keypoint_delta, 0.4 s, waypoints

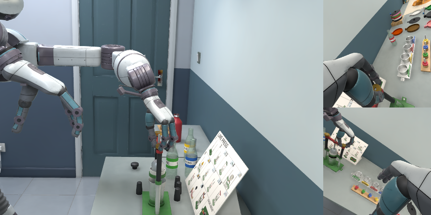R -271 257 761, 0 100 0, 100 0 6, 119, tips 21 -14 152, 30 130 154, 6 130 155. L 8 411 1079, 1 100 1, -74 0 67, 18, tips 23 -38 153, 30 -75 154, 6 -78 154. Base. Camera 702, 1 25 97, 100 -4 0

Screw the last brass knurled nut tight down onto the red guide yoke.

R501500500499500500499501500 L502499504521501495477501501t500481494i499510496m500507497 B500500500
